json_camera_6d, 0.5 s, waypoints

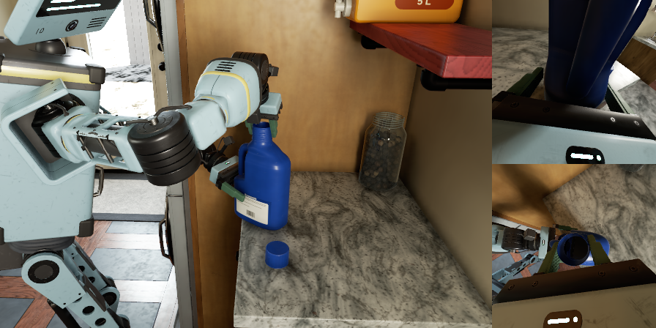R 44 -87 996, 18 57 80, 94 15 -32, 51. L 22 69 1084, 76 50 -42, -61 34 -71, 110. Camera 618, 0 -90 -43
{"right": {"position": [0.044, -0.087, 0.996], "rotation": [0.302, -0.805, 0.511, 0.937, 0.151, -0.315], "gripper": 0.051}, "left": {"position": [0.022, 0.069, 1.084], "rotation": [0.213, -0.801, -0.560, -0.614, 0.335, -0.714], "gripper": 0.110}}

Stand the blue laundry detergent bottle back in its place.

{"right": {"position": [0.043, -0.089, 0.996], "rotation": [0.301, -0.804, 0.513, 0.938, 0.151, -0.313], "gripper": 0.041}, "left": {"position": [0.014, 0.064, 1.088], "rotation": [0.210, -0.799, -0.564, -0.615, 0.340, -0.712], "gripper": 0.110}}
